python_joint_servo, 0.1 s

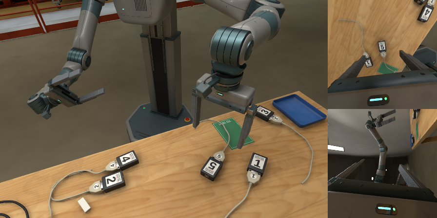R joints 38 1 -18 55 -58 102 25, 583 55 209, -42 84 33, -45 13 -88, 128. L joints 71 61 -62 75 -102 98 -1, 639 567 191, 1 -1 -100, -21 -98 1, 128. Torso joints 756. Camera 1059 636 645, -66 -37 -65, -43 90 -7
right.servo_j([0.663, 0.019, -0.307, 0.952, -1.019, 1.777, 0.441])
right.gripper.move(0.128)
left.servo_j([1.241, 1.062, -1.078, 1.308, -1.773, 1.703, -0.019])
left.gripper.move(0.128)
torso.move(0.756)

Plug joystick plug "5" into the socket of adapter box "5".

finish()
